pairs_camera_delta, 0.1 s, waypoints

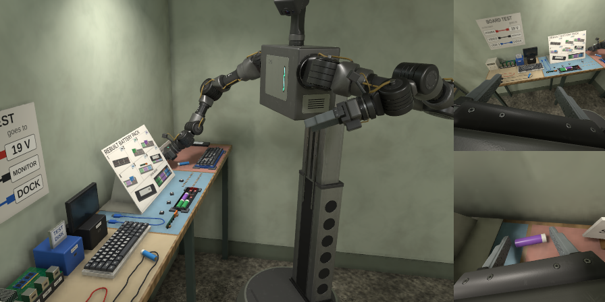R -382 65 1946, -78 62 8, -15 -31 94, 79. L 227 -68 949, -89 31 33, 36 3 93, 110. Base. Camera 703, 0 -95 -31

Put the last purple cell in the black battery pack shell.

R: rotation rx=+0.0 ry=-0.7 rz=-0.1 grip=-24 | L: position x=+0 y=+0 z=+0 | base forward=+0 left=+0 turn_left=+0.0
